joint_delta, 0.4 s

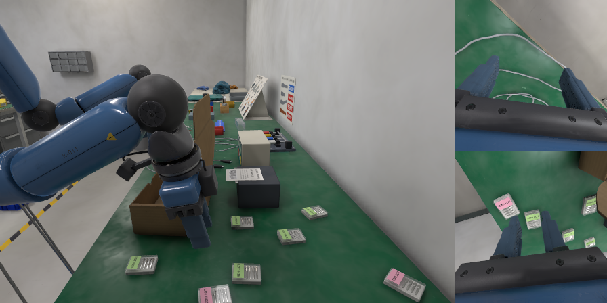R joints 37 -2 119 9 -107 1, 393 -408 110, 23 1 -97, 55 82 14, 33. L joints -2 11 104 0 -115 2, 490 200 107, 0 0 -100, 0 100 0, 94. Torso joints 713. Base. Camera 232 -735 381, 52 79 -34, 83 -55 -1

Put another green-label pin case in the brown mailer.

R485518450479532512524 B500500500
